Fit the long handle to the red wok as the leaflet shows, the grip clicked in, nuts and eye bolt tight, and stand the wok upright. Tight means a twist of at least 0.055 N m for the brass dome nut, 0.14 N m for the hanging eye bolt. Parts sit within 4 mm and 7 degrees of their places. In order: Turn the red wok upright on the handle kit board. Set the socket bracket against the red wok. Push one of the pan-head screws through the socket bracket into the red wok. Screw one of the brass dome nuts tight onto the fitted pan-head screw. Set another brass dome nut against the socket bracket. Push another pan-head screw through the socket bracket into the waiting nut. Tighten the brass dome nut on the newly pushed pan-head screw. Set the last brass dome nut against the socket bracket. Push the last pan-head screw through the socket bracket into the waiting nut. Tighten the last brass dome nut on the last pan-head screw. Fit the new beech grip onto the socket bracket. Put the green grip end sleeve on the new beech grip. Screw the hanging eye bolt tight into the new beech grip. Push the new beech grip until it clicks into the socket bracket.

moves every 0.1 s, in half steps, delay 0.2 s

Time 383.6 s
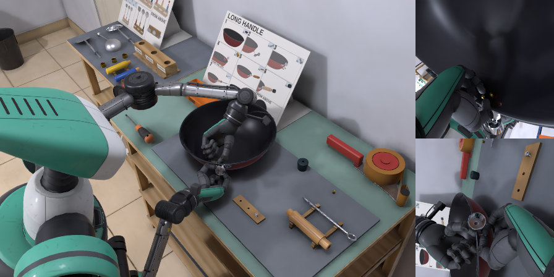C543 R488719452514492599582557493000t518536607i520555608m507545563r490543557l479542551e427750341 L487718452475537411564437456004t518467607i518439608m507457572r490460562l478461558e433680500

Li500505500
Lt500503500i500505500
Lt500500498i500503498l501500499
Lt501496496i501505496m500500497r500500497l501500497
Lt501491495i501507495
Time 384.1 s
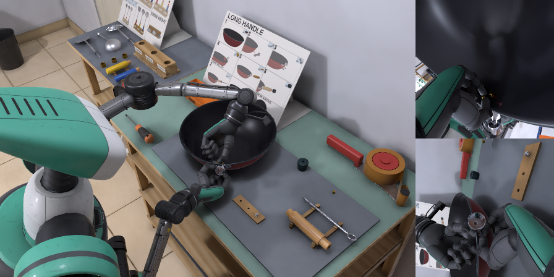C543 R488719452514492599582557493000t519536607i520555608m507545563r489543556l478542551e427750341 L488718452475537411564437456000t517465607i519445609m507457574r490460566l478461560e433680500

Lm500500497r500500497l501500497
Li501506497m500500497r500500497l501500497
Lt501495498i501504499m500500497
L499500501495508483500t500496498i500503499m500500497r500500497l500500498
L499500501486522447500m500500497r500500497l500500498e461494531
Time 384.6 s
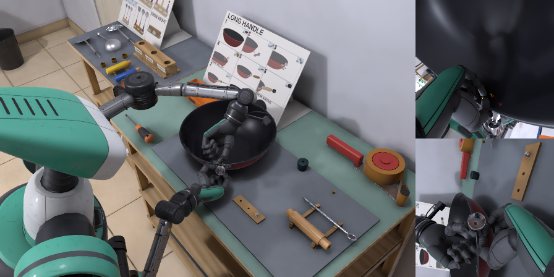C543 R488719452514492599582557493000t519536607i520555608m507545563r489543556l478542551e427750341 L488718452475537411564437456000t518465606i519445607m507457571r490460562l479461556e433680500

Rt501507496i500494496 L499502501478532422500m500500497l500499498
Rt500505498i499496498 L499502501477536412500t501495498i501504498m500500497r500499498
L499502501476538410500t501494497i501505497l500499499
Rm500499501l500500501 L500502500474538409500t501493497i501506497m500499498r500499499l500499499
Rt501505497 L500502500480530426500t500492496r499499499l500499499
